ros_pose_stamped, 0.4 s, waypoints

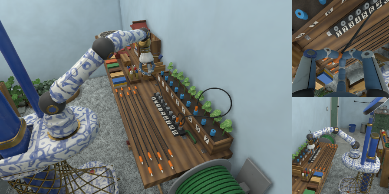R 593 203 180, 4 -17 -99, -90 -44 3, 6, tips 0 -14 130, 8 8 131, -4 8 131. Base. Camera 278 -726 750, 24 76 -61, 95 -32 -3
pose: {position: {x: 0.5928, y: 0.2029, z: 0.1799}, orientation: {x: 0.846, y: -0.526, z: 0.062, w: 0.059}}
gripper: {position: 0.0061}
thumb: {thumb_x: 0.0000, thumb_y: -0.0135, thumb_z: 0.1304}
index: {index_x: 0.0079, index_y: 0.0075, index_z: 0.1314}
middle: {middle_x: -0.0037, middle_y: 0.0079, middle_z: 0.1308}
base: {forward: 0.0000, left: 0.0000, turn_left: 0.000}

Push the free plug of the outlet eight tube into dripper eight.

pose: {position: {x: 0.6285, y: 0.1463, z: 0.2735}, orientation: {x: 0.900, y: -0.369, z: 0.149, w: 0.177}}
gripper: {position: 0.0180}
thumb: {thumb_x: 0.0000, thumb_y: 0.0083, thumb_z: 0.1129}
index: {index_x: -0.0189, index_y: -0.0109, index_z: 0.0997}
middle: {middle_x: 0.0182, middle_y: -0.0105, middle_z: 0.1002}
base: {forward: 0.0001, left: -0.0002, turn_left: 0.000}
